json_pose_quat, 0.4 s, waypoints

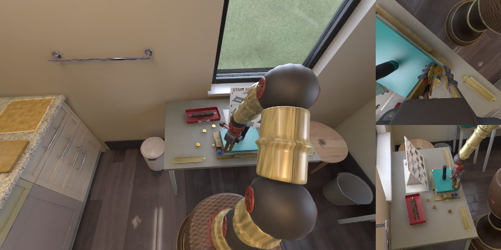R 435 -190 96, 0 0 -100, -49 87 0, 23. Base. Camera 48 169 951, 58 -16 -80, -27 -96 0
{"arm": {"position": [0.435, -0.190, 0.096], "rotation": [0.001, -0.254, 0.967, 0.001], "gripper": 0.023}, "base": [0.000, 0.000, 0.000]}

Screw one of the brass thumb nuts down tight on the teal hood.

{"arm": {"position": [0.434, -0.190, 0.097], "rotation": [0.000, 0.094, 0.996, 0.001], "gripper": 0.033}}
